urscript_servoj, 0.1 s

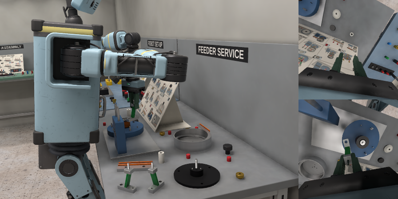R joints 89 13 -91 126 -98 92 -96, 238 -2 157, -1 0 -100, -50 87 1, 19. L joints 107 78 -92 128 96 -94 58, 325 358 241, 0 0 -100, -16 99 0, 31. Torso joints 515. Base. Camera 13 -1227 494, 23 94 -24, 97 -25 -6
servoj([1.5617, 0.2251, -1.5934, 2.2022, -1.7147, 1.6044, -1.6841]) # right
rq_move(210) # right
servoj([1.8700, 1.3681, -1.5995, 2.2256, 1.6739, -1.6464, 1.0174]) # left
rq_move(183) # left
set_torso([0.515])
set_base([0.000, 0.000, 0.0000])

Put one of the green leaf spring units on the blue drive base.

servoj([1.5583, 0.2254, -1.5975, 2.2010, -1.7200, 1.6022, -1.6852]) # right
rq_move(254) # right
